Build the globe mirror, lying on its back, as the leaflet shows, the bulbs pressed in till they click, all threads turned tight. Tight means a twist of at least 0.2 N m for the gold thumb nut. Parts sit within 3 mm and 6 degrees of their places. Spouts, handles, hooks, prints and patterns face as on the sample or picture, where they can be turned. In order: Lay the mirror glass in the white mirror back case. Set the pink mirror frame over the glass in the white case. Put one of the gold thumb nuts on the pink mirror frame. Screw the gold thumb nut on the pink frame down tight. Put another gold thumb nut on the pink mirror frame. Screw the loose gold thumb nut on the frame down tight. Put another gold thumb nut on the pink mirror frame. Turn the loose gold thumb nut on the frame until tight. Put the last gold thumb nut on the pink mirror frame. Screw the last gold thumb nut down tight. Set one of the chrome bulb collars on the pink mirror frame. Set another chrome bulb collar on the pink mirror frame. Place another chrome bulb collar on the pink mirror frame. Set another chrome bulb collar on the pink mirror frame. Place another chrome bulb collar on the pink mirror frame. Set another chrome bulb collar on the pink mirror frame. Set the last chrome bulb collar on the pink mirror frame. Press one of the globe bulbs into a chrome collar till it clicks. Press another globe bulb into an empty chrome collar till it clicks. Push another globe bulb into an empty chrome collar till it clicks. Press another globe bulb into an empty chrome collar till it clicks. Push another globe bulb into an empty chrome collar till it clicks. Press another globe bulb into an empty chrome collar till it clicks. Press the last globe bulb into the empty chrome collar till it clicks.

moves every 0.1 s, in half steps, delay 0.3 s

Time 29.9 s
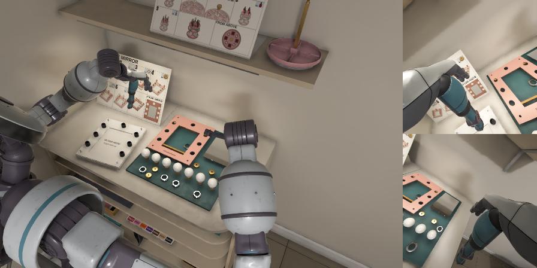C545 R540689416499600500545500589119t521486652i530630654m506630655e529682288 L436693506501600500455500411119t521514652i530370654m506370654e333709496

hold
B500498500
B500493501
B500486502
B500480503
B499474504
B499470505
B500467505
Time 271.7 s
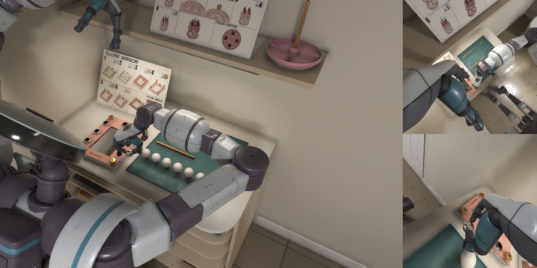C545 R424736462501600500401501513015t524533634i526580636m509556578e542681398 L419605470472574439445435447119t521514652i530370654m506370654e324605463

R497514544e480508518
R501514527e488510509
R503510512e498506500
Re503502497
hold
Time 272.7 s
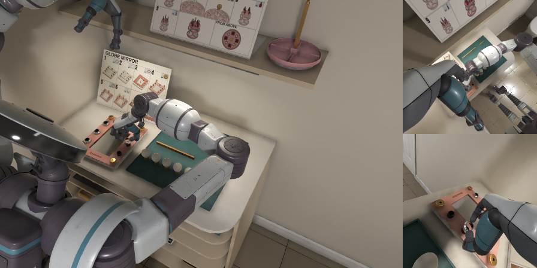C545 R419739482500600500401500513015t524533634i526580636m509556578e531684410 L419605470472574439445435447119t521514652i530370654m506370654e324605463

R500518500
R500518500t500502498i501495498
R500514500t500501499i500498499
R500510500t500499500i500501500
R500506500
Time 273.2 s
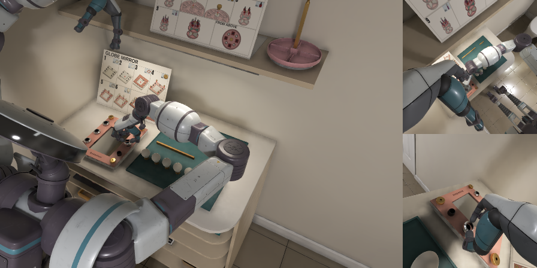C545 R419743483500600500401500513015t525533634i526580636m509556578e531687410 L419605470472574439445435447119t521514652i530370654m506370654e324605463

Rt500498500i500502500
Rt499497500i499505500m500499505
R500498500t500494500i499508500m500498509
R500486500t500495500m500498509
R504474499498502500500t500498500m500500508e502482501
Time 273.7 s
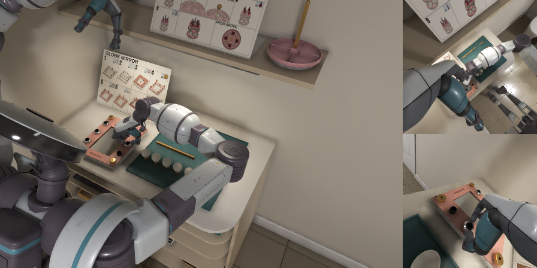C545 R419746483500600501401500513016t525532634i526581636m509556578e531688409 L419605470472574439445435447119t521514652i530370654m506370654e324605463

R524470498500504500500m500500506e516476490
R548474494500506500500e532480473
R575480487500506500500e546488455
R593486482500506500500e557494440
R602492478500506500500e561496431
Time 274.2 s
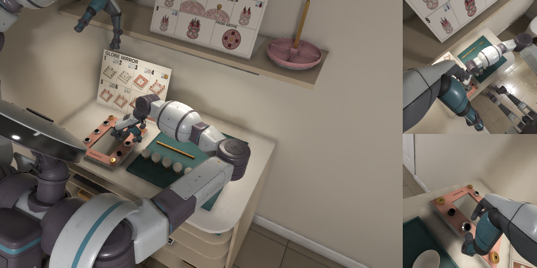C545 R421741482500600500401500514025t524527634i525589636m509554591e532685409 L419605470472574439445435447119t521514652i530370654m506370654e324605463

R607498473498506500500e558498427
R606496469498504500500m500500501e556500421
R605498465500506498500e552498421
R604500461500506498500e549494419
R604500461498506500500e546492416
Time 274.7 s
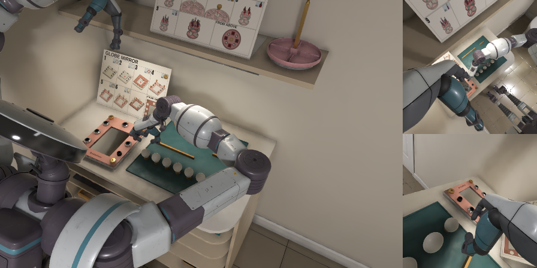C545 R446738477499600501402499520025t524527634i525589636m509554592e547683392 L419605470472574439445435447119t521514652i530370654m506370654e324605463

R605502458498506500500
R602502455498506499500
R600504454500506498500e532496415
R600502454500506500500e528490416
R599504450498504500500e525494413
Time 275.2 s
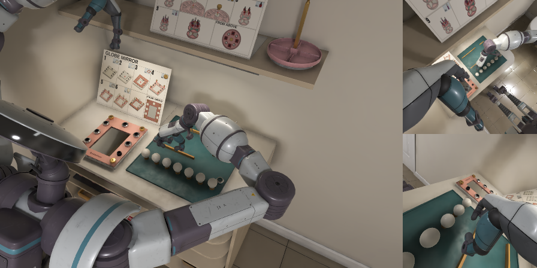C545 R474737467499600501403499525025t524527634i525589636m509554593e560682369 L419605470472574439445435447119t521514652i530370654m506370654e324605463

R598504448498506499500e520496416
R598506446498506499500e517492415
R595506444500506498500e513488416
R586508443500506500500e510492417
R577508445498506500500e506494426
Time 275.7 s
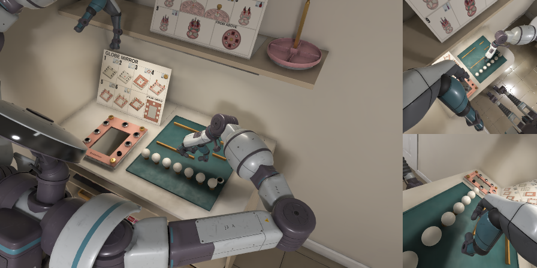C545 R501738453499600501405499531025t524527634i525589636m509554593e568681345 L419605470472574439445435447119t521514652i530370654m506370654e324605463

R564510452498506499500e503494439
R550512462500506498500e502492450
R532516473
R518514483498504500500
R506508492
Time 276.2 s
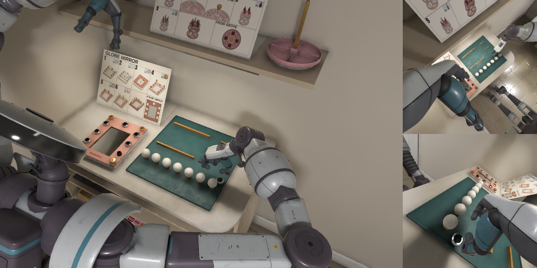C545 R523740438499600501407499536025t524527634i525589636m509554593e570679324 L419605470472574439445435447119t521514652i530370654m506370654e324605463

R501504498
hold
hold
R500508502
R499516504501500498500
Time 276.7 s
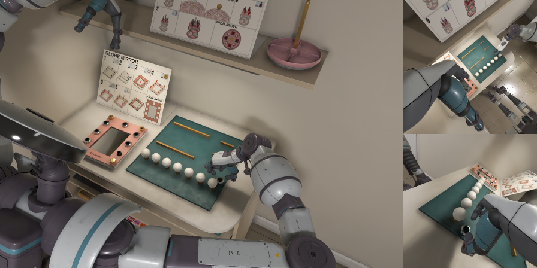C545 R528743434499600500408499539025t524527634i525589636m509554593e570679318 L419605470472574439445435447119t521514652i530370654m506370654e324605463

R499522504
R499524502
R500524500
R500518500t500502500i500498500
R500512500t500506500i501494500
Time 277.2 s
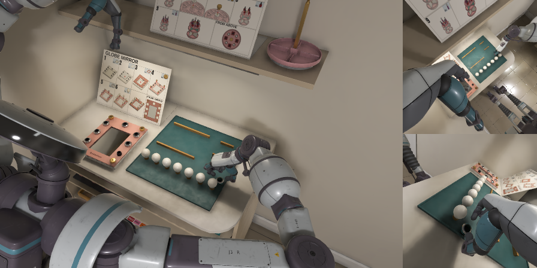C545 R528747434501600500408500539025t524527634i525589636m509554593e570680319 L419605470472574439445435447119t521514652i530370654m506370654e324605463

R500506502t500509500i501491500
Rt500511500i501490500
R498500500i501495500
Rt500496499i500499499
R500504500t501497497i501497497m500500498
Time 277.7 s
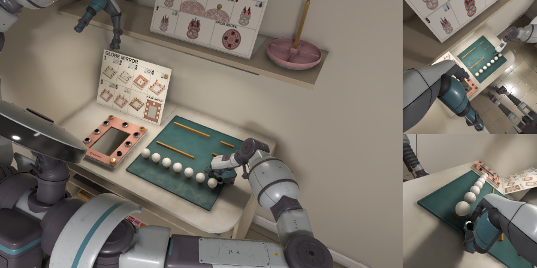C545 R528750435501600500408500539014t524533634i526582636m509554593e570681319 L419605470472574439445435447119t521514652i530370654m506370654e324605463

Rt501500497i501495497m500499496
Ri500496499
Rm500500496
Rt500503499i501496499m500500496
R500500500i501495499m500500496
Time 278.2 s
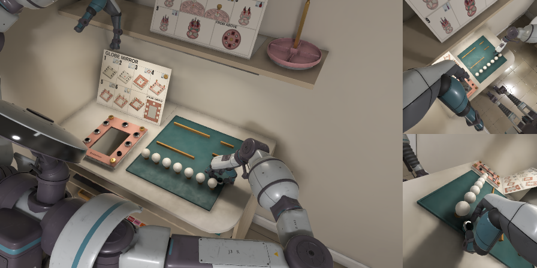C545 R528751435501600500408500539015t525532633i526579634m509554590e570681319 L419605470472574439445435447119t521514652i530370654m506370654e324605463

R500492500t500504498i501494498m500500496
R500484500
R498468500m500500496
R494454501
R480444503m500501497e501480506
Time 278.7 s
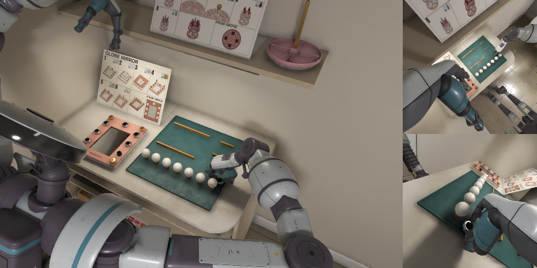C545 R528749435501600500408500539013t525533633i526580636m509554584e570681319 L419605470472574439445435447119t521514652i530370654m506370654e324605463

R461440510e502478516
R437446518
R415460524t499502498m500501498
R404472527
R402482527e497498559
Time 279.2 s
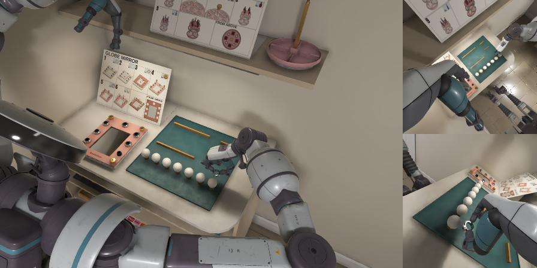C545 R522736436501600501408500539014t525533634i526580636m509555580e570677320 L419605470472574439445435447119t521514652i530370654m506370654e324605463

R401488525e495498561
R401490525e492500566
R401492525e489500571
R402494527
R402496527
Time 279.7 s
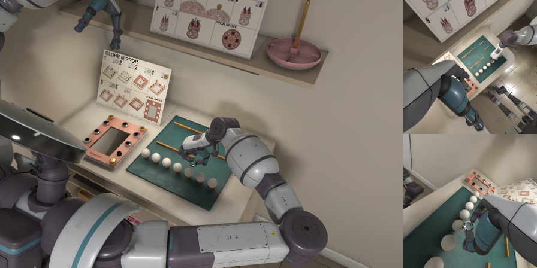C545 R499730443501600500408501539014t524533633i526580636m509555578e570677335 L419605470472574439445435447119t521514652i530370654m506370654e324605463

R400498528
R400498528e474502583
R402500527e470498584
R402500527e466496585
R401504525e464500584
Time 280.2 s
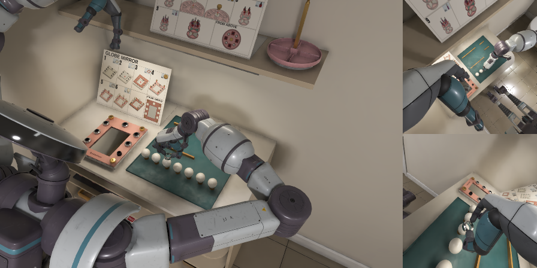C545 R469729451501600500408501538014t524533633i526580636m509555578e566678355 L419605470472574439445435447119t521514652i530370654m506370654e324605463

R402504527e458500585
R402504527e454500584
R402506527e447504584
R401512525e444508580
R407518524e443510575
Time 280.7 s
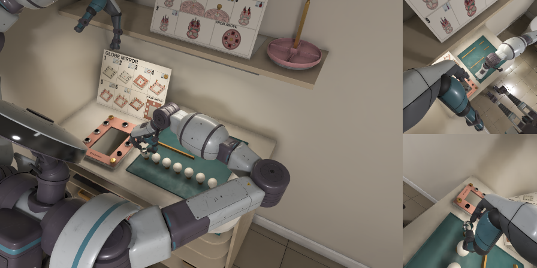C545 R442729459501600500408501538014t524533633i526580636m509555578e556677379 L419605470472574439445435447119t521514652i530370654m506370654e324605463

R417520523e448512563
R435526519e457516548
R454532514e467518533
R475532506
R490524502
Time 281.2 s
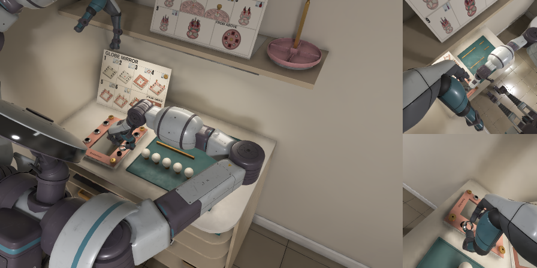C545 R417733466501600500408501538014t524533633i526580636m509555578e541679400 L419605470472574439445435447119t521514652i530370654m506370654e324605463

R498514500
hold
hold
hold
R502502501
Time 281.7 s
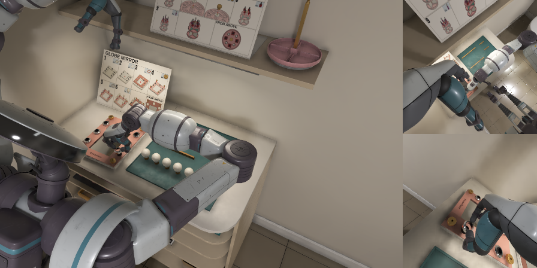C545 R412740467501600500408501538014t524533633i526580636m509555578e536683405 L419605470472574439445435447119t521514652i530370654m506370654e324605463

R503506503
R503510503
R502512501
R500514502500500502500
R500514500
R500514500
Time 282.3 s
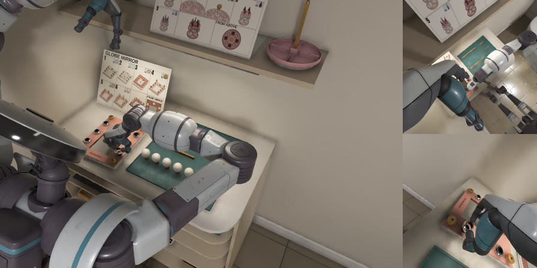C545 R413741467501600500408500538014t524533633i526580636m509555578e536683405 L419605470472574439445435447119t521514652i530370654m506370654e324605463

R500512500t500502499i501495497
R500510500t500501500i500498499
R500508500t500499500i500501500
hold
R500502500500498500500t500498499i500502500
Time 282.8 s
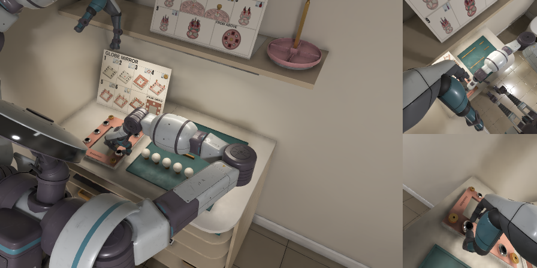C545 R413745468500600500408500538014t524533634i526580635m509555578e536686404 L419605470472574439445435447119t521514652i530370654m506370654e324605463

Rt500497500i499505500m500499505
R500498500t500494500i499508500m500498509
R500488500500502500500i499507500m500498509
R500476500m500500508e499478504
R500458500t499500500m500501506
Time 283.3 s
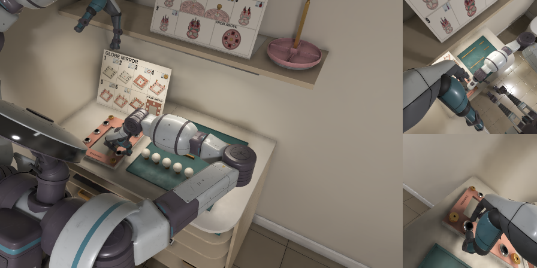C545 R413746468500600500407500538019t524530633i525584635m509555581e536687404 L419605470472574439445435447119t521514652i530370654m506370654e324605463

R500446500t500501500
R500446500
R500454500
R500474498
hold
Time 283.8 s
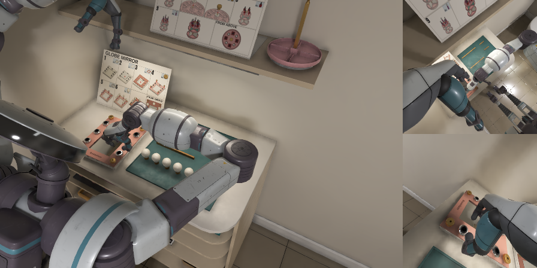C545 R413736468500600501408499538025t524527633i525590635m509554592e537682405 L419605470472574439445435447119t521514652i530370654m506370654e324605463

Rm500500501
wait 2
Rt500497505i500505506m500500505
Rt500487515i501517516m499507527
Rt500472519i504530518m498527550
Rt501465513i505529511m496562552
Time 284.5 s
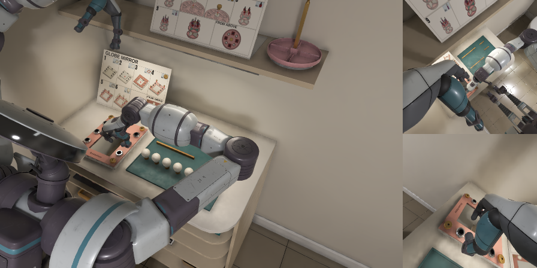C545 R413731467500600500408499538025t524527633i525590636m509554593e537679405 L419605470472574439445435447119t521514652i530370654m506370654e324605463

Rt499475504i507519502m498563532
Rt497489499i506509499m503542508
Rt497495499m504521500
hold
hold
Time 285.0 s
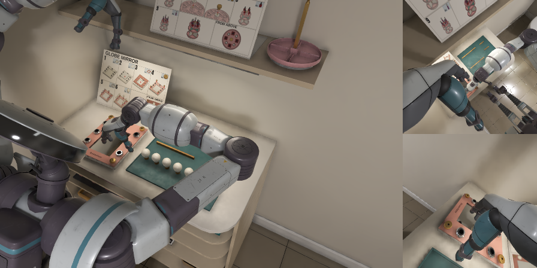C545 R413731467500600500408499538113t524489653i531628654m505617656e537679405 L419605470472574439445435447119t521514652i530370654m506370654e324605463

R510498499500488500500t500504501i500498500m501498499
R524496498500476500500t500508502i500494501m500493500
R539494498498472500500t500510502i500492500m500491500
R548494496498470500500t500511501i500494499m500490500e518502481
R563490494500470498500t500509500m500489500
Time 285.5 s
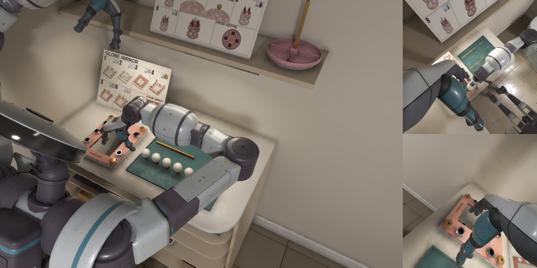C545 R414731467500600501405499533118t522488652i533625655m509628654e537679405 L419605470472574439445435447119t521514652i530370654m506370654e324605463

R575488493500470498500i500495499m500489500
R579488492498470499500t500503498i500493499m500489500
R575494493498470499500t500506500i500490500m500489500
R563500494500470500500t500509500i501490500m500489500e512506482
R551508497500470498500t500510500i500489500m500490500e508502490
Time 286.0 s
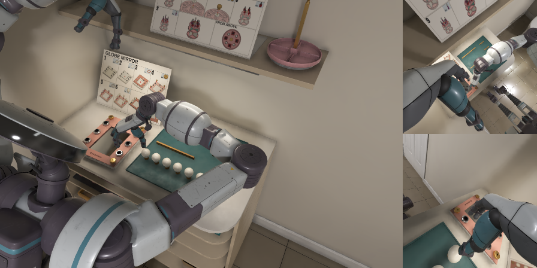C545 R430728466500600501400500505090t522502654i533614655m509611655e543681398 L419605470472574439445435447119t521514652i530370654m506370654e324605463

R532516498498474499500t500510500i500490500m500495500
R514520498498480499500t500510500i500495500m500497500
Rt500503500i500497500
R500504500t500503500
R500500500500500498500t499500500m500499500
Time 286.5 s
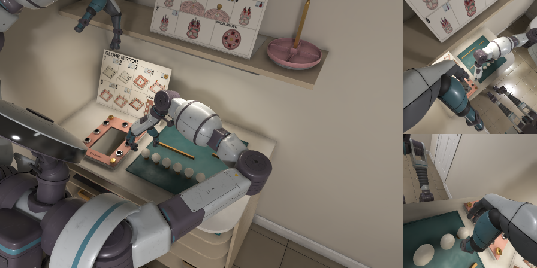C545 R444730464499600500402499479062t522515653i533597655m509597655e546683394 L419605470472574439445435447119t521514652i530370654m506370654e324605463

Rt500504500i500497500m500497500
R500502500t500502500i500499500m500499500
R499508502t500504500i500498500m500499500
R497516503t499500500i500501500m500501500
R497524503t500499500
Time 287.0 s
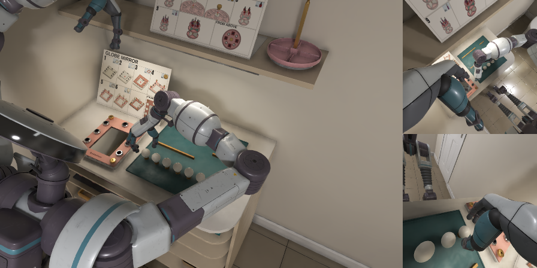C545 R444731464500600500403500477054t522520653i533594655m509594655e545684395 L419605470472574439445435447119t521514652i530370654m506370654e324605463

R499528502501500498500t500499500
R498526500
R498520500500500500500t500502500i500498500m500498500
R500512500t500506500i500494500m500495500e500500500
R500506500t500509500i500491500m500491500
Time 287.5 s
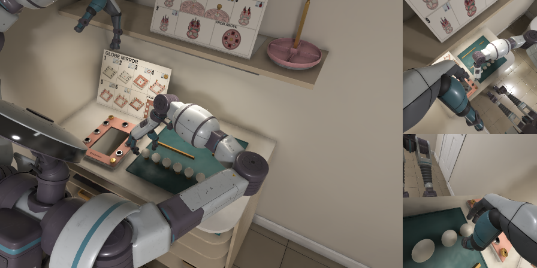C545 R443736465501600500403501477054t521521653i533595655m509595655e544687395 L419605470472574439445435447119t521514652i530370654m506370654e324605463

R500502500t500511500i500490500m500490500
Rt500511500i500490500m500489500
Rt500504500i500494500m500495500
Rt500502499i500498499m500499499
Rt501508497i499497498m500498498
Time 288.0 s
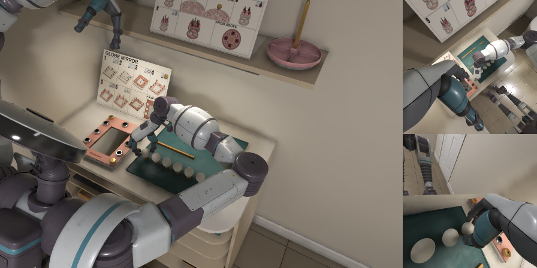C545 R443739465501600500403501477034t521530654i534585655m509585655e544687395 L419605470472574439445435447119t521514652i530370654m506370654e324605463

Rt502514496i499495498m500496498
Rt502515496i499493498m500494498
Rt501514497
hold
R500492500
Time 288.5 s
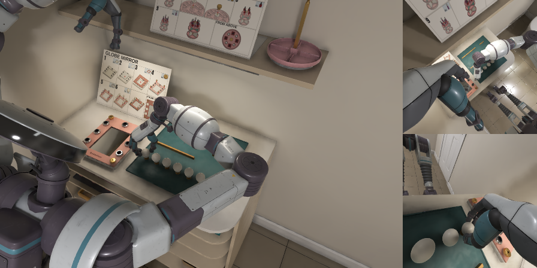C545 R443739465501600500403501477031t521532653i534584654m509583654e544687395 L419605470472574439445435447119t521514652i530370654m506370654e324605463

R500482502
R497466503
R488456509500502500500
R468460527e477474533
R446470547500502500500
R428480564500504500500
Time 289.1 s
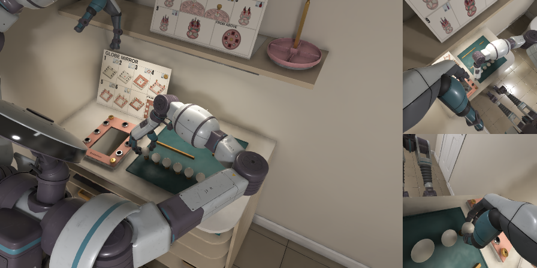C545 R443735465500600500403500477031t521532653i534584654m509583654e544686396 L419605470472574439445435447119t521514652i530370654m506370654e324605463

R418484573e426490575
R416488573500502500500e420486574
R416490573502502500500e417488569
R416492573502504500500e413490564
R414492574e408490561
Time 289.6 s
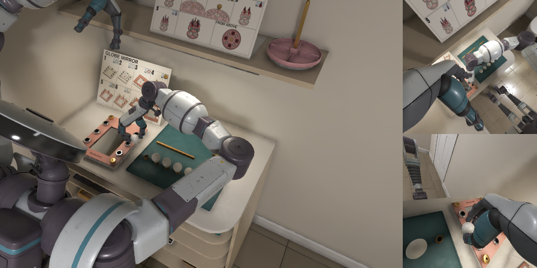C545 R428727478500600500402500479031t521532653i534584654m509583654e531682410 L419605470472574439445435447119t521514652i530370654m506370654e324605463

R414494574e405494556
R416498573502502501500e402492552
R419498570502504501500e402492546
R426502565502504500500e407480539
R437506553e421468529
